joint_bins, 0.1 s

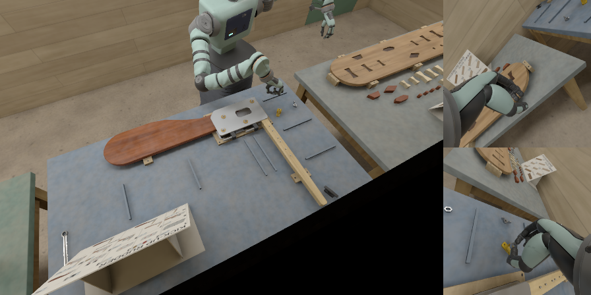R joints 61 46 -24 100 93 -101 40, 577 -157 95, 0 0 -100, 79 62 0, 3, tips 14 27 90, 15 48 91, 6 37 55. L joints 83 111 -68 124 106 -58 45, 466 355 150, 0 0 -100, -98 20 -1, 12, tips 13 -27 104, 18 -52 105, 3 -52 105. Torso joints 192. Base. Camera 1018 -820 845, -42 31 -85, 62 78 -3

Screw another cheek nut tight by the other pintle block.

123 135 136 123 135 129 114 0 127 129 128 128 127 128 128 128 128 128 128 128 128 128 128 128 41 128 128 128 128 128 128 128 128 128 128 128 128 128
